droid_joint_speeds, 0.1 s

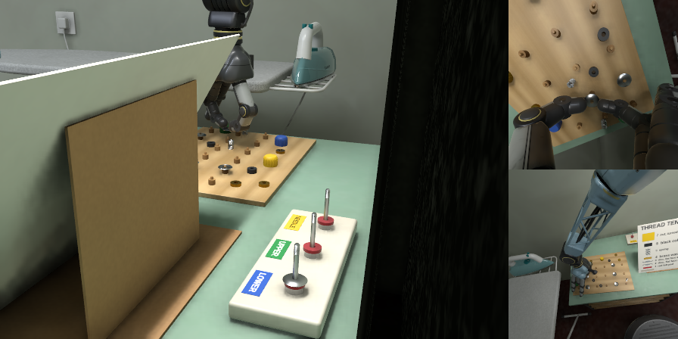R joints -16 51 34 105 -45 38 -68, 555 425 801, 0 0 -100, -81 59 0, 16, tips 0 -23 158, 30 114 166, 0 17 160, -30 112 167. Torso joints 496. Camera 843 -566 1077, -21 92 -34, 97 23 2

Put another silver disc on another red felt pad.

[0.00, -0.02, 0.01, 0.01, 0.02, 0.01, 0.00, 0.99, 0.000, 0.000, 0.000, 0.000, 0.000, 0.000, 0.000, 0.000, 0.000, 0.000, 0.000, 0.000, -0.001]
